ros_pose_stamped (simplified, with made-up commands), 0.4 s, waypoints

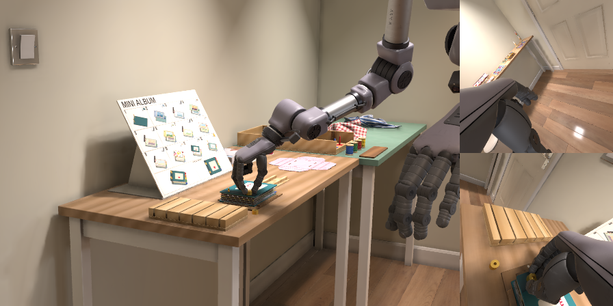R 342 -423 49, 5 -1 -100, 96 -28 5, 8, tips 15 33 124, 21 57 125, 5 54 125, -11 40 59, -27 38 54. L 593 425 239, 0 0 -100, -100 0 0, 96, tips 15 12 123, 26 -105 124, 5 -106 125, -16 -106 122, -40 -102 103. Base. Camera 1124 891 439, -47 -86 -19, -88 48 1
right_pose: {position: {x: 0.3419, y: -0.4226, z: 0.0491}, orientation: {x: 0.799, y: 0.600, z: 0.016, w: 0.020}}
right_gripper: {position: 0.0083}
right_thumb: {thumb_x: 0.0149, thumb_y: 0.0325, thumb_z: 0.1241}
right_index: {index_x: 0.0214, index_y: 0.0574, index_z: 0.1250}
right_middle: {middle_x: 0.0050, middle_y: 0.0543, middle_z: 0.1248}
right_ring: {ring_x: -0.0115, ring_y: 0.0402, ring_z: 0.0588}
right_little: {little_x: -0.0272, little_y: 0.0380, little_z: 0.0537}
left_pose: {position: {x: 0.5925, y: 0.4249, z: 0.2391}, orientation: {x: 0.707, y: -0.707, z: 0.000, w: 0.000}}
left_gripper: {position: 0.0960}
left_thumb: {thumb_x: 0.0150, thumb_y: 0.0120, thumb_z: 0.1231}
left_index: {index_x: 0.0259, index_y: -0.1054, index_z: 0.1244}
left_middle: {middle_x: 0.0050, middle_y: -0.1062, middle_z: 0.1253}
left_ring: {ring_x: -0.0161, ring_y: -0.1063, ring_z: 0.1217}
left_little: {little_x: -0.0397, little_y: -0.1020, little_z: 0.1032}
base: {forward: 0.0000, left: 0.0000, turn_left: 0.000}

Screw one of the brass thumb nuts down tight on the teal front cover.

right_pose: {position: {x: 0.3417, y: -0.4222, z: 0.0470}, orientation: {x: 0.936, y: 0.352, z: 0.009, w: 0.022}}
right_gripper: {position: 0.0000}
right_thumb: {thumb_x: 0.0154, thumb_y: 0.0401, thumb_z: 0.1221}
right_index: {index_x: 0.0214, index_y: 0.0540, index_z: 0.1240}
right_middle: {middle_x: 0.0050, middle_y: 0.0511, middle_z: 0.1231}
right_ring: {ring_x: -0.0114, ring_y: 0.0407, ring_z: 0.0582}
right_little: {little_x: -0.0272, little_y: 0.0387, little_z: 0.0520}
left_pose: {position: {x: 0.5930, y: 0.4249, z: 0.2392}, orientation: {x: 0.707, y: -0.707, z: 0.000, w: 0.000}}
base: {forward: 0.0000, left: -0.0003, turn_left: 0.000}
